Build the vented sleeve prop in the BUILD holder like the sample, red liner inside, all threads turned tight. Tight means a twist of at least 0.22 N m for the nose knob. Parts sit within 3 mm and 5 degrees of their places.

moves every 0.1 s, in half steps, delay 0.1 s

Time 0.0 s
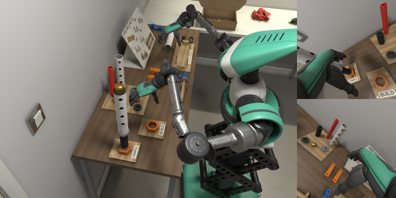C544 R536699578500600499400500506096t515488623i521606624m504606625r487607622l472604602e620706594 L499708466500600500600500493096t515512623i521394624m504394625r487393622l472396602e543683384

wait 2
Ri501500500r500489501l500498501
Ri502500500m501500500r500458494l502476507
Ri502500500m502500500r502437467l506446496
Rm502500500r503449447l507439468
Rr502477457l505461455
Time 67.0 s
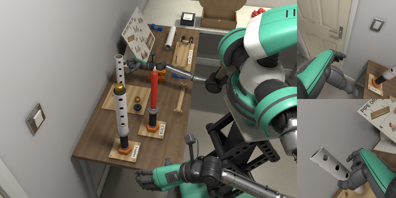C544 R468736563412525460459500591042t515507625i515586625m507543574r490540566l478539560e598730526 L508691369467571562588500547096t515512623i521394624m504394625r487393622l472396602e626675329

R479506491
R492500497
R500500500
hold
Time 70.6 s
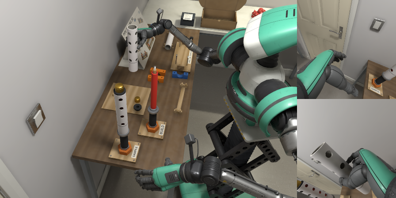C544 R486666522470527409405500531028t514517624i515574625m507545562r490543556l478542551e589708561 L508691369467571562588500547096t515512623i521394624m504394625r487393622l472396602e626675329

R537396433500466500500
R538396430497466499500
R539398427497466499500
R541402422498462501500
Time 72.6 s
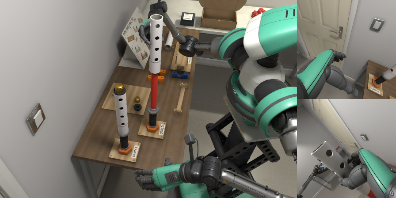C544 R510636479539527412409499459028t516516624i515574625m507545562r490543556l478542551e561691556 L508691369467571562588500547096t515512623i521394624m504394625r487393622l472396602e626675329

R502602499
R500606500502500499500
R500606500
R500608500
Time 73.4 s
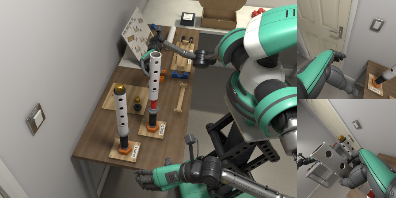C544 R510678479539527412409499460028t515516624i515574625m507545562r490543556l478542551e582711555 L508691369467571562588500547096t515512623i521394624m504394625r487393622l472396602e626675329

R500554500
R500528500
hold
hold
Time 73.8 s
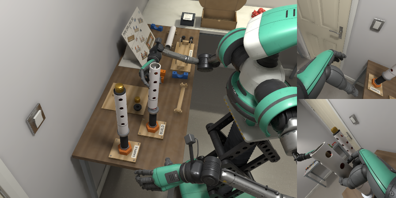C544 R510690479539527412408499460028t515516624i515574625m507545562r490543556l478542551e587715553 L508691369467571562588500547096t515512623i521394624m504394625r487393622l472396602e626675329

R502498499
R502500499
R503506501499498498500
R504514500
R504518498501500497500
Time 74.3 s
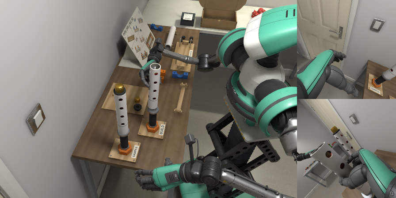C544 R510691479539527412409499459028t515516624i515574625m507545562r490543556l478542551e587715553 L508691369467571562588500547096t515512623i521394624m504394625r487393622l472396602e626675329

R502520499
R500518500
R500518500
R500510500
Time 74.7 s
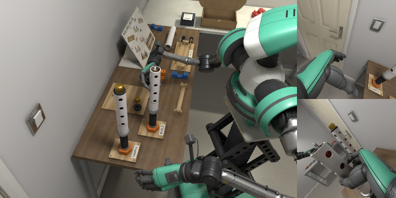C544 R511695478539527412409501459028t515516624i515574625m507545562r490543556l478542551e589716552 L508691369467571562588500547096t515512623i521394624m504394625r487393622l472396602e626675329

hold
hold
hold
Rt501512498i501489498
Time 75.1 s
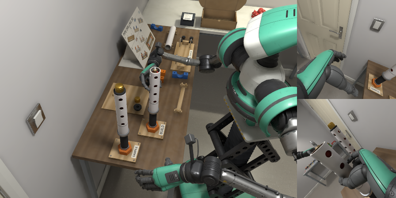C544 R511696478539527412409500459029t516516624i515575625m507545562r490543556l478542551e589716552 L508691369467571562588500547096t515512623i521394624m504394625r487393622l472396602e626675329

Rt499500500i499500500
Rt500499500i500501500
Rt500498500i500501500
Rt500498500i500501500
R501500502t500498500i500502500
Rt500493500i500509500m500499504r500498504l500499503
Rt500490500i500513500m500498507
Rt500492500m500499508r500498507l501498506
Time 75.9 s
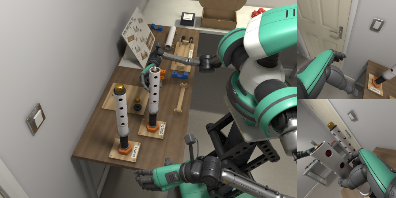C544 R511696479539527412409501459035t515512625i515579625m507545563r490543556l478542551e589716552 L508691369467571562588500547096t515512623i521394624m504394625r487393622l472396602e626675329

Ri500505500m500500507r500500504l500499503
Rt500499500m500500505r500500504l500500503
Rl500500502
Rr500500502
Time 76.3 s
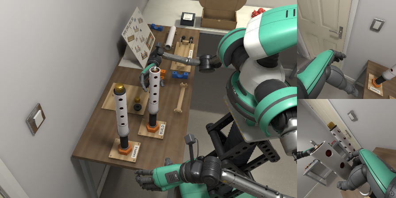C544 R511696479539527412409501459048t515504625i515589625m507544573r490541563l478540556e589716552 L508691369467571562588500547096t515512623i521394624m504394625r487393622l472396602e626675329

Rr500500502
Rl501500501
R498500501r500499501
R494496511r500499501
R485490532l500499501
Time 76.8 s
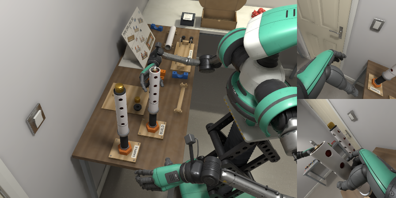C544 R510696479539527412409501459048t515504625i515589626m507543574r490541566l479540559e589716552 L508691369467571562588500547096t515512623i521394624m504394625r487393622l472396602e626675329

R480484550
R474482557503500503500
R473502555516498506500
R473534550532496515500
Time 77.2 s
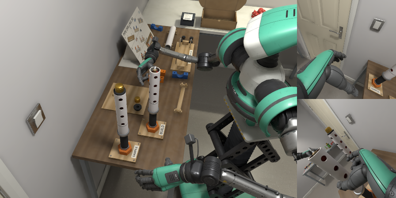C544 R506694488539529413409500459048t515504625i515589626m507543574r490540566l478539559e587714554 L508691369467571562588500547096t515512623i521394624m504394625r487393622l472396602e626675329

R472570547545494520500
R469594545549494523500
R469608545549494523500
R471614545549494525500
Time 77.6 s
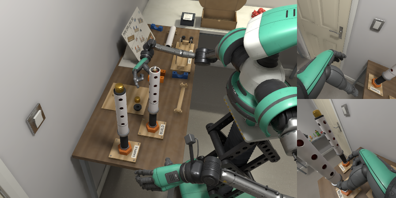C544 R500710499536558427410500456048t515504625i515589626m507543574r490540566l478539559e583708558 L508691369467571562588500547096t515512623i521394624m504394625r487393622l472396602e626675329

R471616545549496525500
R471616545550496527500
R470614543551494528500
R472610542554494530500
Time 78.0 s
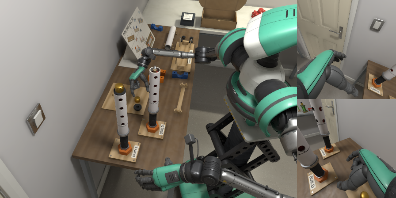C544 R493735509526585453412500453048t515504625i515589626m507543574r490540566l478539559e583707560 L508691369467571562588500547096t515512623i521394624m504394625r487393622l472396602e626675329

R476594536549496529500
R483574527541496524500
R489544515526496515500
R494520507512498508500
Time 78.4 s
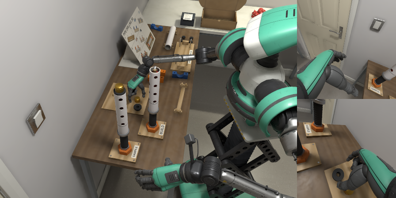C544 R488753516510598483414500449048t515504625i515589626m507543574r490540566l478539559e584707560 L508691369467571562588500547096t515512623i521394624m504394625r487393622l472396602e626675329

hold
hold
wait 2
R503516497499502498500t500502500i500498500
R507534495
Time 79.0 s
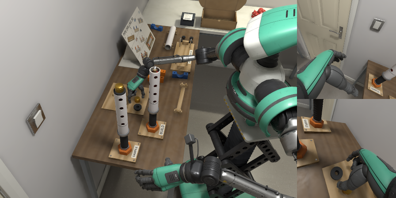C544 R488755517508599485414500449048t515504625i515589626m507543574r490540566l478539559e584708559 L508691369467571562588500547096t515512623i521394624m504394625r487393622l472396602e626675329

R508550492t500509500i500491500m500500499r500500498l501500499
R508550492500502500500t500503500i500498500m500500501r500501500l501500500
R506544493t500506500i500493500m499500500r500500499
R504536494t500498500i500503500m500500501r500500501l500500501
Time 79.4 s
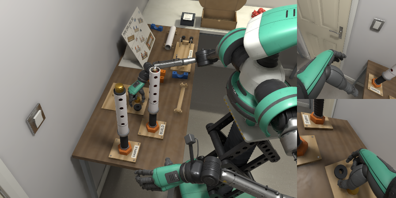C544 R489763516509598485413500450039t515510625i515583626m507543573r490540565l479539559e585710557 L508691369467571562588500547096t515512623i521394624m504394625r487393622l472396602e626675329

R502520495
R502508499
R500500500
hold
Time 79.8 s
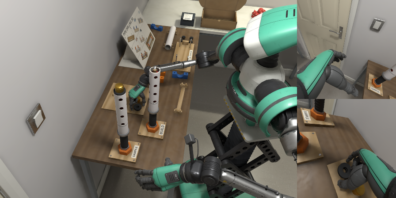C544 R490768515509598485413500450041t515508625i515586626m507543574r490540566l479539560e586712556 L508691369467571562588500547096t515512623i521394624m504394625r487393622l472396602e626675329

Rt500502500i500498500
R498500501t500504500i500496500
R496500502i500496500
Rt500503500i500496500
Rt500503500i500495500
Rt500503500i500495500
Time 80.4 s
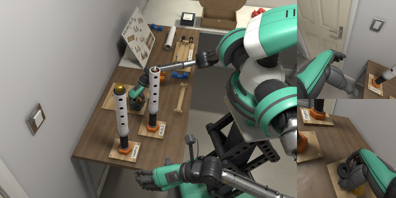C544 R489768515509598485413500450036t515512625i515582626m507543574r490540566l479539560e586712556 L508691369467571562588500547096t515512623i521394624m504394625r487393622l472396602e626675329

Rt500503500i500495500
Rt500504500i500495500
Rt500504500i500495500
Rt500505499i500494499
Rt501519497i502481496m500500497r500500497l500501498
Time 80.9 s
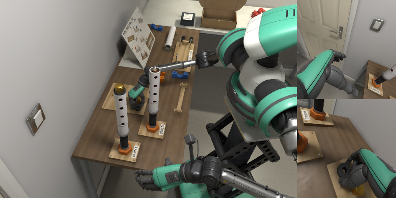C544 R489768515509598485413500450029t515515625i515575626m507543574r490540566l479539560e586712556 L508691369467571562588500547096t515512623i521394624m504394625r487393622l472396602e626675329

Rt502531492i504470490l501500497
Rt503536490i505466488m500500497r500500497l501500497
Rt503537488i505465487m500500497r500500497l501501497
R500494500m500500497r500500497l501500498
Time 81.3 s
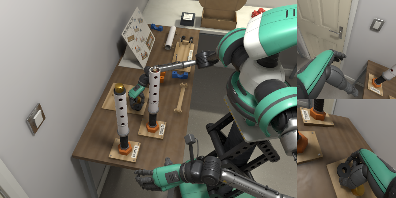C544 R489768515509598485413500450027t514517624i518573625m507543571r490540563l479539557e586712556 L508691369467571562588500547096t515512623i521394624m504394625r487393622l472396602e626675329

R500474500t505536489m500500497r500500497l500500498
R503448501m500500497r500500497l500500498
R510416504493498505500
R519394505489498509500m500500497r500501497l500501498
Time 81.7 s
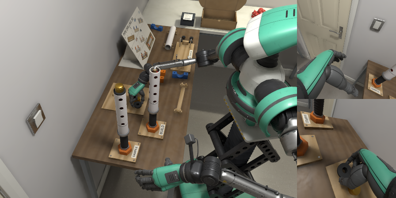C544 R489761515508598485413500450027t515517624i514573625m507543567r490540559l479540554e586710557 L508691369467571562588500547096t515512623i521394624m504394625r487393622l472396602e626675329

R530376505489498509500
R533368501492498506500m500500497l500501498
R533364497493498505500
R534364492m500501498r500501499l500501499
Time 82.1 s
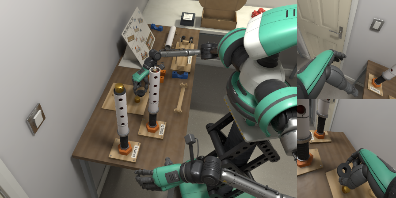C544 R495736516503598478414491450027t515517624i514573625m507544564r490541557l478541552e592703566 L508691369467571562588500547096t515512623i521394624m504394625r487393622l472396602e626675329

R534364488
R534364483497500499500
R532364478m500501500r499502499
R530364474499500498500
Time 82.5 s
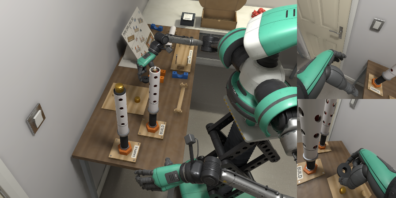C544 R502709513501597477414489450027t515517624i514573625m507545563r490542556l478542551e592695572 L508691369467571562588500547096t515512623i521394624m504394625r487393622l472396602e626675329

R528364469501500497500
R526368463503500497500
R520382459503500497500e441442499
R513394458503500497500e426464479
